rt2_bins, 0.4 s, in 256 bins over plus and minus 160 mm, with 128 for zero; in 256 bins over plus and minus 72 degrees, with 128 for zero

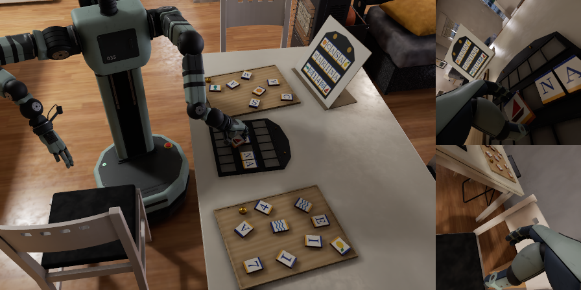R 427 -303 131, 0 0 -100, 94 34 0, 66, tips 13 0 105, 20 79 105, 5 79 105, -8 34 56. L 513 330 56, -8 5 -100, 17 -98 -6, 51, tips 13 -8 105, 20 -72 106, 5 -72 105, -8 -36 46. Base. Camera 1476 -164 1170, -63 27 -73, 39 92 0

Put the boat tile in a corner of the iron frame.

0 128 128 128 128 128 128 44 128 128 128 128 128 128 128 128 128 128 128 128 176 83 124 128 130 97 139 128 128 128 128 128 128 128 128 128 128 128 128 128 128 128
